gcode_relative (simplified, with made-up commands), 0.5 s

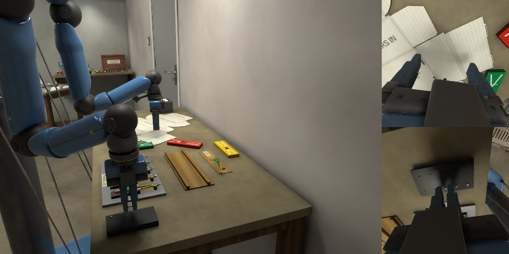R 331 -353 48, 0 1 -100, -98 -20 0, 11. L 400 286 57, 0 0 -100, 0 -100 0, 94. Base. Camera 420 -941 441, 11 94 -31, 99 -13 -2

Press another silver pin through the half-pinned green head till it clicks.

T1 G91 G1 X1.5 Y-6.7 Z-5.7
